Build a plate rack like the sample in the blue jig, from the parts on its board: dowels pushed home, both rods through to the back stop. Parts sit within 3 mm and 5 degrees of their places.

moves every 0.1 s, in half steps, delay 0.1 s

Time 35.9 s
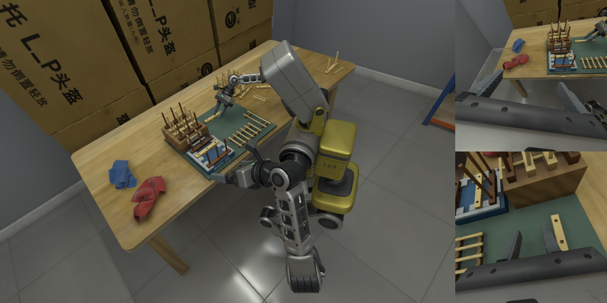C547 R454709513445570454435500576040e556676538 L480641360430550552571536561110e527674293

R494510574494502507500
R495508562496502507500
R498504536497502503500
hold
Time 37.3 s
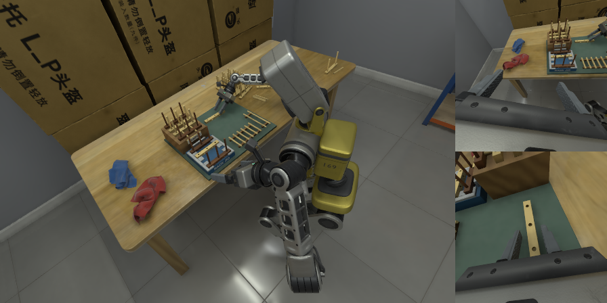C547 R453717530441565452437500577040e555682537 L480641360430550551571536561110e527674293

hold
R500500500
R500500500500502500460
hold
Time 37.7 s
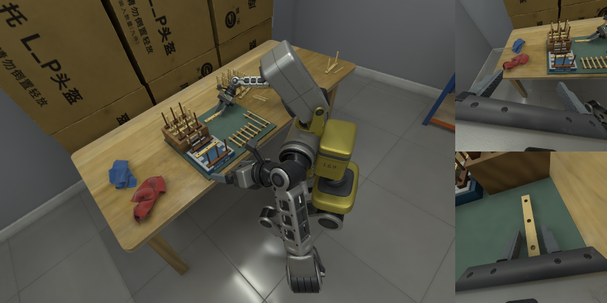C547 R453721530440564452437499578040e555683537 L480641360430550551571536561110e527674293

hold
hold
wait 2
R508470490500498500500
R518444473
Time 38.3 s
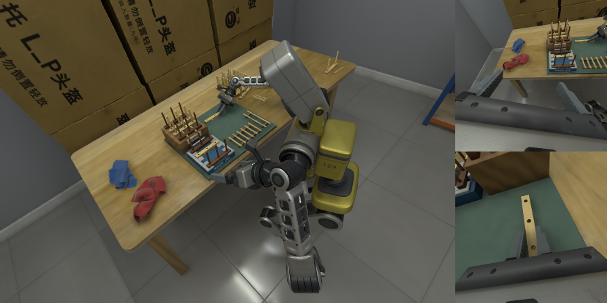C547 R454720530440564452437500578020e556683537 L480641360430550551571536561110e527674293

R534450446500498500500
R548476420498498502500
R556486410498496502500
R557488408498496502500e553482510
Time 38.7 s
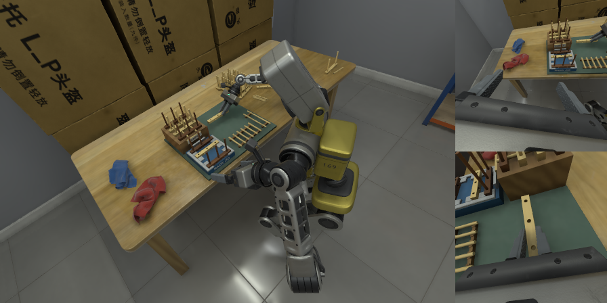C547 R462712517440564451436499577020e565680540 L480641360430550551571536561110e527674293

R557488408498496502500
R557486408496496501500
R557488408496496501500
R555488408498496502500
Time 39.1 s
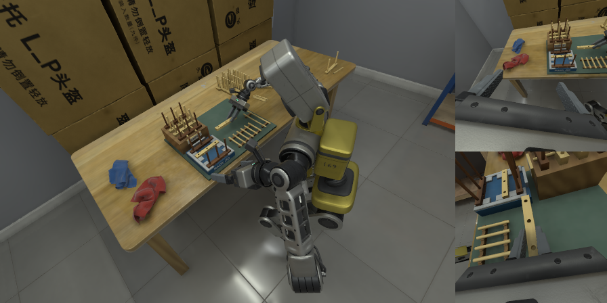C547 R474709497441562449435500576020e576677541 L480641360430550551571536561110e527674293

R546490403498496502500
R528490402498496502500
R490492404
R454496410
